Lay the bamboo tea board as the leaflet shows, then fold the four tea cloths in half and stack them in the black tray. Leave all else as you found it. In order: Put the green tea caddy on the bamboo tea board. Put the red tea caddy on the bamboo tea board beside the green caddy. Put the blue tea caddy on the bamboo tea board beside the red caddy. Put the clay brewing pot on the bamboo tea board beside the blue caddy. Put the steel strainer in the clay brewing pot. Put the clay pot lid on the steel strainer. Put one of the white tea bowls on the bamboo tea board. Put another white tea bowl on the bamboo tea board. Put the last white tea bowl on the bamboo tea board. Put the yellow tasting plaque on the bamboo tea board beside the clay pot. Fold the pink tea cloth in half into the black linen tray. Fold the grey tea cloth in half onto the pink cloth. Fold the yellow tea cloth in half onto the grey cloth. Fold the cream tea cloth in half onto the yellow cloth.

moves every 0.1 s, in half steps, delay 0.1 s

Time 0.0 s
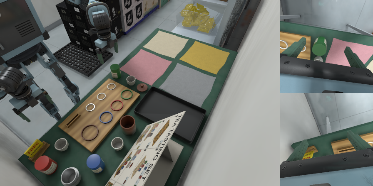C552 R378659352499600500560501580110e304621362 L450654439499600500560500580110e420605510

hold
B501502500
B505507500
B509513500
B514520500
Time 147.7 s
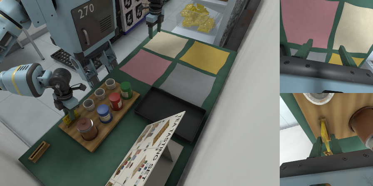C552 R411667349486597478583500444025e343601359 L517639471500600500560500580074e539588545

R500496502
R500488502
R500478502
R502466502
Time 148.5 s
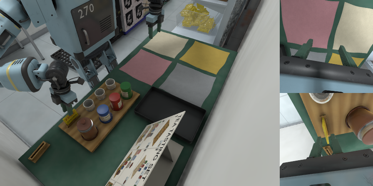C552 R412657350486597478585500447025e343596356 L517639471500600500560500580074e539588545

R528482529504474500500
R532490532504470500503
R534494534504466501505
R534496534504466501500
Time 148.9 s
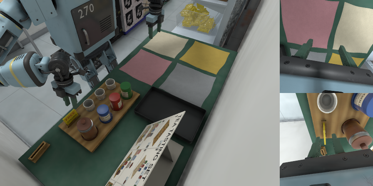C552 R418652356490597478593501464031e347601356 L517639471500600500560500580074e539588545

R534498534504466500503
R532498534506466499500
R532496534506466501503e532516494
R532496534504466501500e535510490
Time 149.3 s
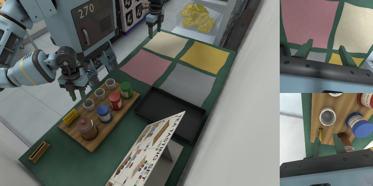C552 R425652363495598480599503488036e354607356 L517639471500600500560500580074e539588545

R534498534504466500500e537506487
R535498536506466499500e537504487
R532496534504466500505e537506489
R532496534504466500500e539508493
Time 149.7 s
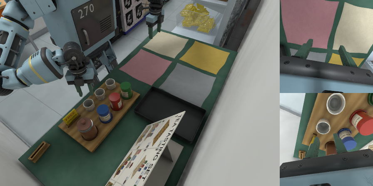C552 R432651371499598483599503514039e362609353 L516639471500600500560500580074e539588544

R533498536506466501500e541506493
R532496534504468501500e543500489
R532496534504466501505e543500491
R532498534506466499500e542504495
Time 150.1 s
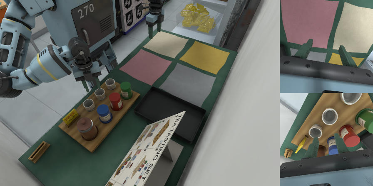C552 R439650378503599486592503538044e371610352 L517639471500600500560500580074e539587545

R532496534506466499503e542504497
R531498536504466501500e544504497
R532496534504466500500e546502496
R530496532504466500500e544500497
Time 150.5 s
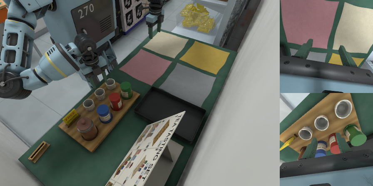C552 R446650386505599490579502561052e380611351 L516639471500600500560500580074e539588545

R528498533504468501500e544500499
R528498531502468502500e544496500
R526502531500466502503e542494501 L500500500500502500500
R524502529500466502500e541498503 L500504502500506500500
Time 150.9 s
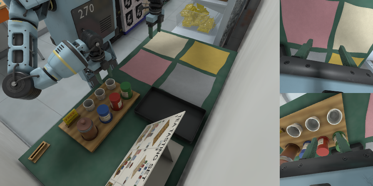C552 R453649392506600494562501579052e390611350 L517639471500600500560500580074e539587545

R524500527500466502500 L500504502500510500500
R524502527500466502500 L500506502500516500500
R524502527500466502500e541494503 L500508502500522500496
R526502527500466502500e543490503 L500510504500530500500
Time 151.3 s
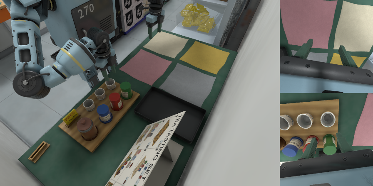C552 R458650399506600496540501592055e398611351 L517639471500600500566500575074e539588545

R524500527500466502500 L501512506500534500500
R524502529500466500500 L501512506500534500500
R524502529500466500500 L500512504500534500496
R524502527500466502500 L502512504500536500500
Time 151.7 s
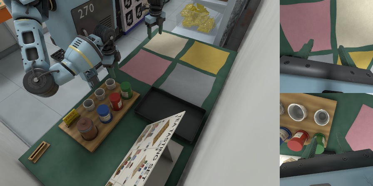C552 R463650405505600497515502599055e407610353 L517642472500600500582500558070e539588546

R524500527500466502500 L502512504500536500497
R524502527500466502500 L500512504500534500500
R524502527500466502500 L501512506500534500497
R524502527498466502500 L501512506500534500500
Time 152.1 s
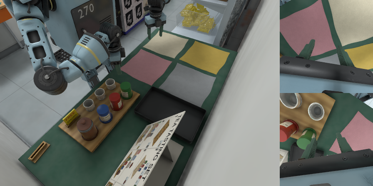C552 R468651411504600499489502599055e415610355 L517645473500600500594500534063e538588547

R524502527500466502500 L500512504500534500500
R524502527500466502500 L500512504500536500500
R524502527500466500500 L500514504502536500496
R524500527500466500500 L500514504502534500500
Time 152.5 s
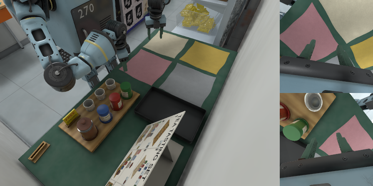C552 R474651416503600499464501593055e423609359 L517647474500600500600500508060e538588549

R524500527500466502500 L500514502500534500500
R524502527500466502500 L500516502500534500500
R522502528500466502500 L500518502500534500500
R524502527498466502500 L500520500500536500500
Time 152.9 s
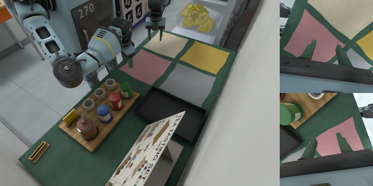C552 R479651422502600500442501581055e430607363 L517650475500600500599500483056e538589549

R523506525498468502500 L500520498500536500500e501498496
R519512524500472500500 L500520498500534500500
R517518520500478500500 L500518498500530500500
R514520516500484500500 L498518500500526500500
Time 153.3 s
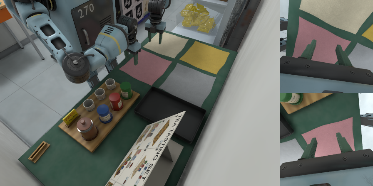C552 R483653428500600500424500565055e437606367 L517655475500600500590500457056e538589548

R509520511500488500500 L500514500500520500500
R505520507 L500508500500514500500
R502514504 L500504500500508500500
R500506500 L500502500
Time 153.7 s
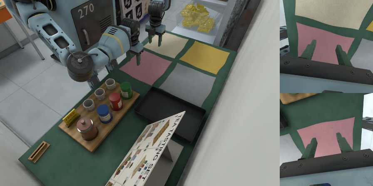C552 R486657430500600500418500558055e439607370 L517658475500600500583500444056e538590548

R500502500
hold
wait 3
L500498500
hold
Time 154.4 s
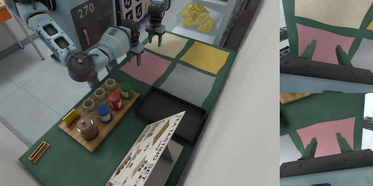C552 R486658431500600500419500558055e439607370 L517658475500600500582500443056e538590548

hold
hold
R500506498 L500504500
R500512498 L500510498
R500520496 L500520498500502500500
